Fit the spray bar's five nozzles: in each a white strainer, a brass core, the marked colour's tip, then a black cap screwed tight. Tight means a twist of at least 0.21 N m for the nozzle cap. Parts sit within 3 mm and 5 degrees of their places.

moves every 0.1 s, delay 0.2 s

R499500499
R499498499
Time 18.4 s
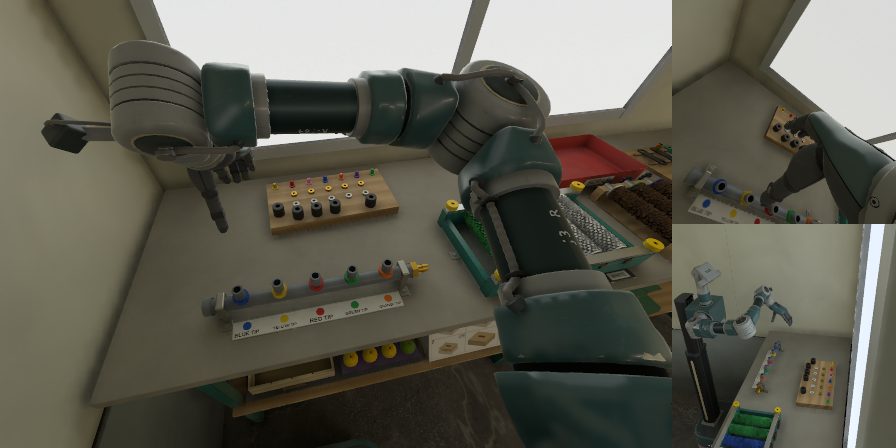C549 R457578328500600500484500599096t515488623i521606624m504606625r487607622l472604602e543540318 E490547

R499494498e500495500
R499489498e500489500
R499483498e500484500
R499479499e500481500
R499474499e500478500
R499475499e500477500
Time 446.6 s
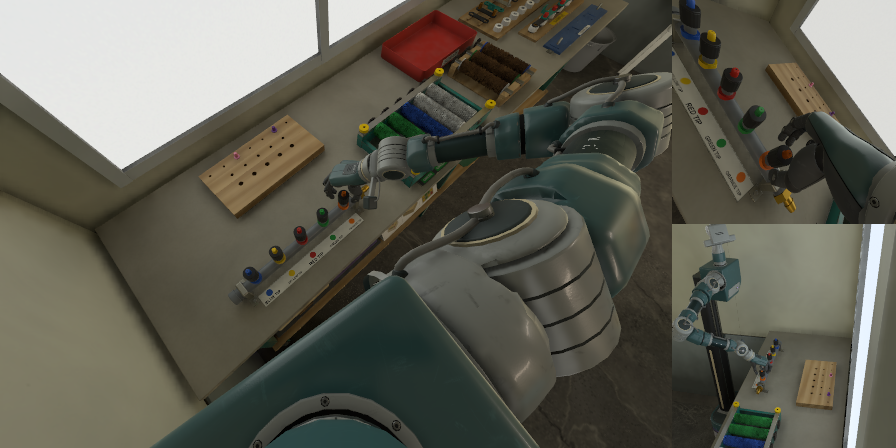C568 R507664337501600500404501528045t515517625i524577625m506577625r490541565l479539559e595568311 E466566

R499500497500476500500
R499499497500474500500
R498498498500471500500
R499499498500465500500
R499500498500458500500
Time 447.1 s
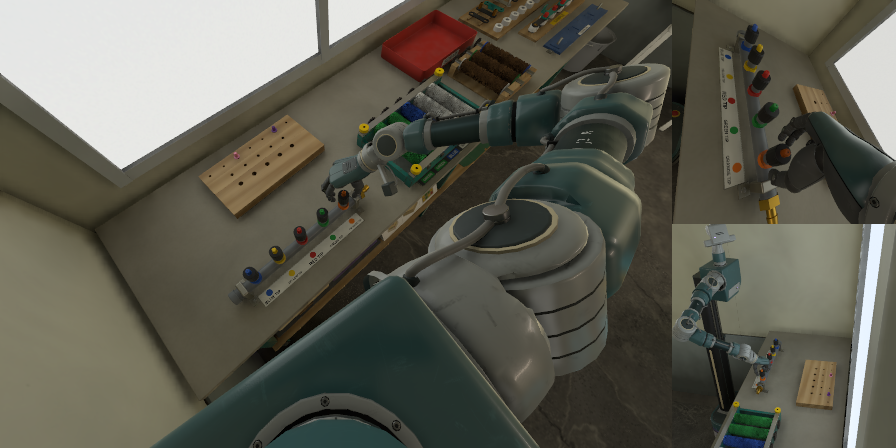C568 R508664337501600501401501483045t515517625i524577625m506577625r490540566l479539560e592570314 E466566

R499500498500452500500e474516516
R499500498500448499500
R499499499500446499500
R499500499500446499500
R500500499500446499500e462509517
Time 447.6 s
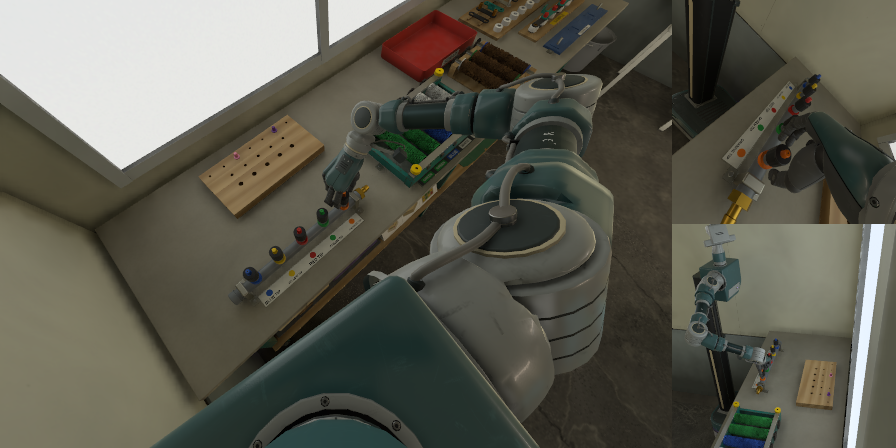C568 R507664337499600500450500413045t515517625i524577625m506577625r490540566l479539560e578579322 E466566

R501500498501446499500
R500500499501446499500e465502514
R500500499501447499500
R500500500501453499500e476497509
R500500499501461499500
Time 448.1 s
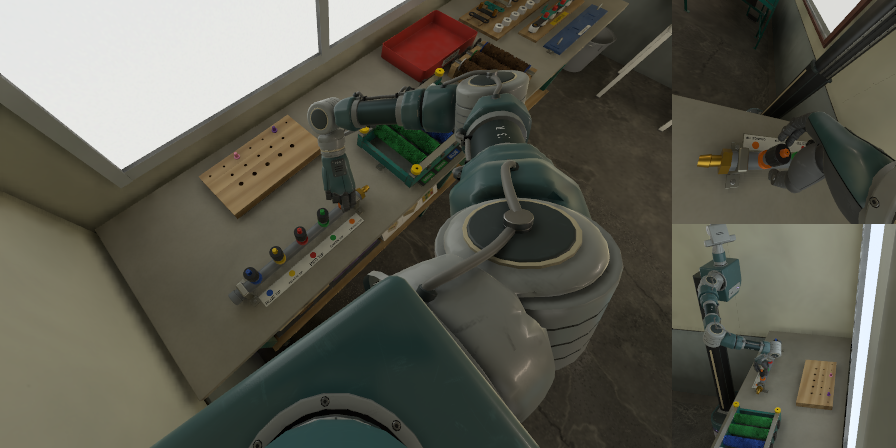C568 R508664337499600499544500410045t515517625i524577625m506577625r490540566l479539560e561581330 E466566

R500500499501474499500
hold
hold
R500499499t500501500
Rt500506500i500495500m500495500
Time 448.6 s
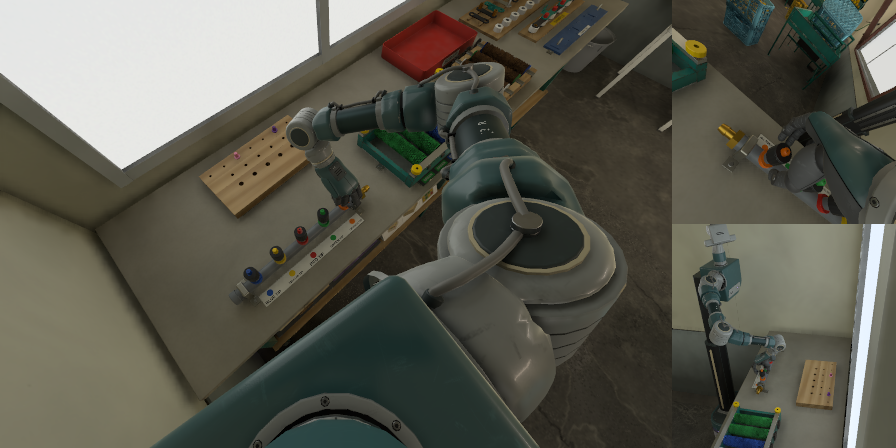C568 R508664337500600500575500434045t515517625i524577625m506577625r490540566l479539560e556581331 E466566

hold
Rm500495500
Rt500505500i500496500m500495500
Rt500505500i500496500m500495500
Ri500496500m500495500
Rt500505500i500496500m500495500
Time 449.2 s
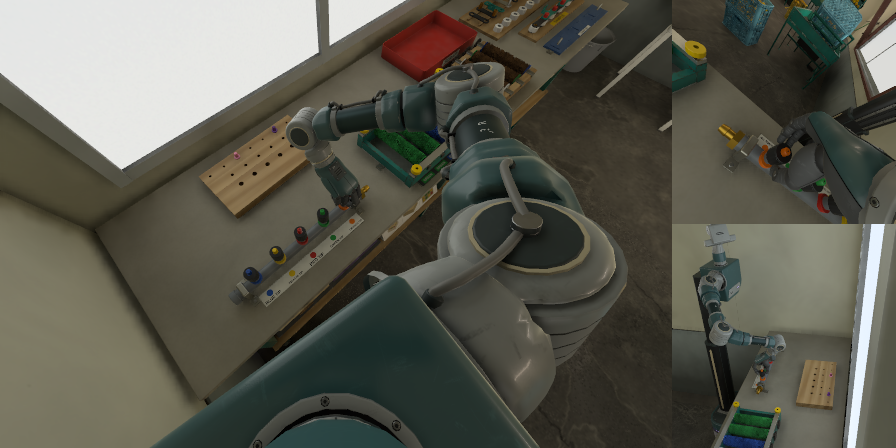C568 R508664337500600500575500434030t515525625i524570625m506569625r490540566l479539560e556581331 E466566

Rt500501500i499500500m500499500
Rt500506499i499498500m500498499r500500499l500500499
Rt500512497i499496499m500495498r500500497l501500498
Rt501515495i499493498m500493497l501501497
Rt501514496r500500497
R500499498500509500500t501514496i499492498m500492497r500500497l501500497
